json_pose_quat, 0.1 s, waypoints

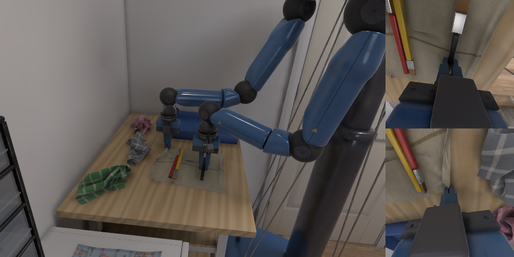R 550 -144 19, 0 0 -100, 99 -11 0, 1. L 398 19 31, 0 -1 -100, -99 13 0, 12. Base. Camera 480 828 583, -3 -90 -44, -100 0 6
{"right": {"position": [0.550, -0.144, 0.019], "rotation": [0.001, 0.747, 0.665, -0.001], "gripper": 0.001}, "left": {"position": [0.398, 0.019, 0.031], "rotation": [0.003, 0.658, -0.753, 0.002], "gripper": 0.012}, "base": [0.000, 0.000, 0.000]}

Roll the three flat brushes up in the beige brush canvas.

{"right": {"position": [0.551, -0.143, 0.018], "gripper": 0.000}, "left": {"position": [0.438, 0.009, 0.031], "rotation": [0.004, 0.658, -0.753, 0.001], "gripper": 0.010}}
